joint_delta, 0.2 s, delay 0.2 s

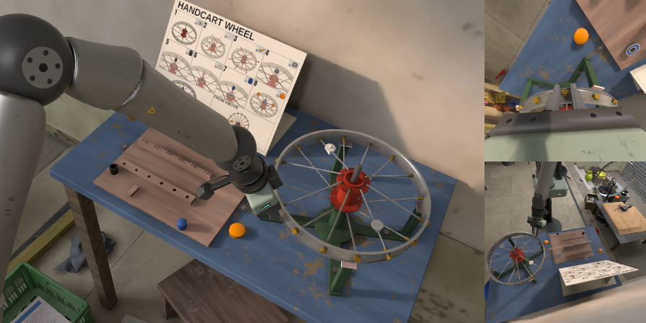R joints -15 41 -36 108 30 18 5, 596 -168 133, 31 -29 -90, 67 75 -1, 20. Torso joints 548. Camera 37 -334 916, 61 26 -75, 48 -87 9

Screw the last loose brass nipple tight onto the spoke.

R559419620630433283363500
